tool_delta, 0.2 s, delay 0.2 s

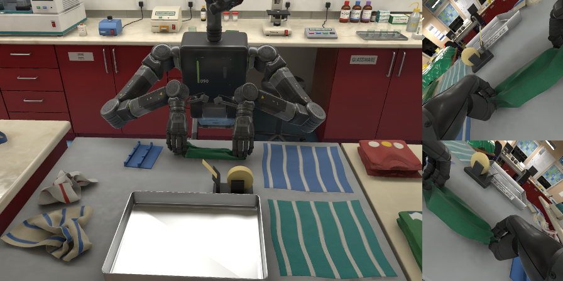R -108 706 1136, 1 100 -7, 4 -7 -100, 0, tips 16 47 119, 21 61 125, 4 59 124, -12 58 122, -28 59 109. L 94 706 1109, -2 100 -7, 14 8 99, 0, tips 17 -45 120, 21 -58 124, 4 -56 123, -12 -57 122, -28 -59 109. Base. Camera 1520, 0 51 86, 100 0 0

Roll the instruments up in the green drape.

R500503502501500500500t503521489i499479492m500491497r500498500l500498500 L500497503499500500500t503477488i499518493m501507498r499503500l500503500 B500500500
